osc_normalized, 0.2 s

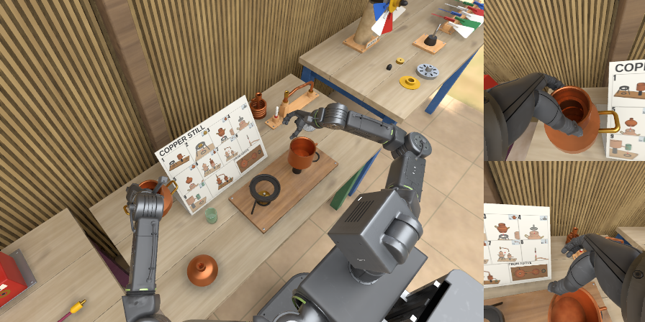R 523 -298 243, 27 46 -84, 87 -50 0, 60, tips 13 3 104, 20 75 105, 5 76 105, -8 33 55, -18 33 50. L 645 227 249, 23 -44 -87, -90 -44 -1, 77, tips 12 4 105, 20 -86 105, 5 -86 105, -8 -36 47, -18 -35 43. Base. Camera 95 333 1099, 42 -39 -82, -68 -73 0

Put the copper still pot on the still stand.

[0.000, 0.000, 0.000, 0.000, 0.000, 0.000, -0.50, 0.000, 0.000, 0.000, 0.000, 0.000, 0.000, 0.000, 0.000, 0.000, 0.000, 0.000, 0.000, 0.000, 0.000, 0.000, -0.165, -0.236, 0.068, -0.009, 0.007, -0.053, -0.56, 0.000, 0.000, 0.000, 0.000, 0.000, 0.000, 0.000, 0.000, 0.000, 0.000, 0.000, 0.000, 0.000, 0.000, 0.000, 0.000, 0.000, 0.000]
